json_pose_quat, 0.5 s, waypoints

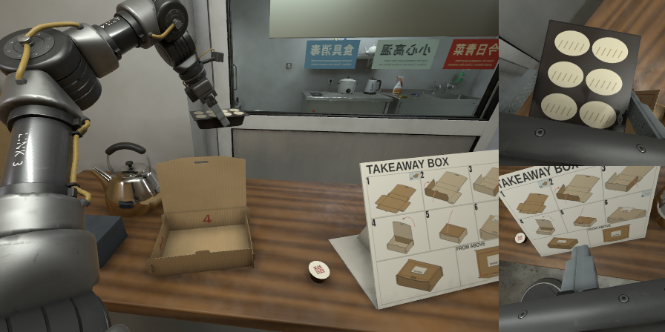R 580 -205 337, 42 51 -75, 77 -64 0, 0. L 576 525 309, 49 -16 -86, -52 -84 -14, 109. Base. Head 38 27. Camera 124 57 461, 70 55 -45, 62 -79 0
{"right": {"position": [0.580, -0.205, 0.337], "rotation": [0.153, -0.846, -0.399, -0.321], "gripper": 0.000}, "left": {"position": [0.576, 0.525, 0.309], "rotation": [0.004, 0.922, -0.280, 0.266], "gripper": 0.109}, "base": [0.000, 0.000, 0.000], "head": [0.663, 0.470]}

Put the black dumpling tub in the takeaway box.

{"right": {"position": [0.578, -0.205, 0.337], "rotation": [0.152, -0.845, -0.398, -0.322]}, "left": {"position": [0.574, 0.524, 0.311], "rotation": [0.002, 0.922, -0.279, 0.267], "gripper": 0.069}, "base": [-0.020, -0.003, 0.309]}
